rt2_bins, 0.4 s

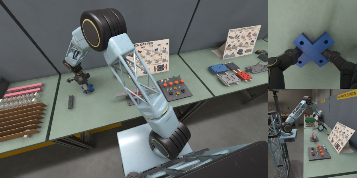R 655 416 25, 0 0 -100, 99 13 0, 45, tips 0 -36 176, 30 120 161, 0 32 177, -30 120 161. Base. Head -17 54. Camera 10 182 756, 56 -17 -81, -29 -96 0

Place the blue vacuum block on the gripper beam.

0 124 120 157 128 128 126 206 128 131 127 128 122 133 128 123 126 128 120 133 128 128 128 128 128
